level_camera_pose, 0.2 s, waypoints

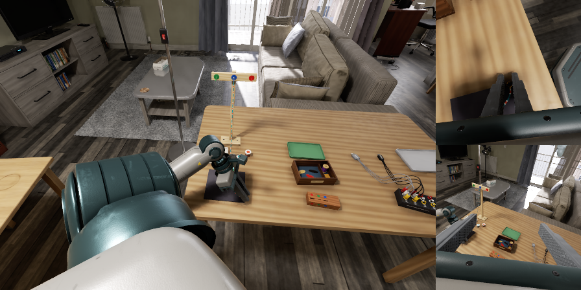R 492 117 173, -27 35 90, 96 0 29, 128. L 105 676 436, 49 86 -12, -24 0 -97, 16. Camera 1399, 0 68 73, 100 0 0
R623529293473535590596500529128 L526669359549586488476500403016

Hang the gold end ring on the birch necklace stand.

L526670359549587488476500403013
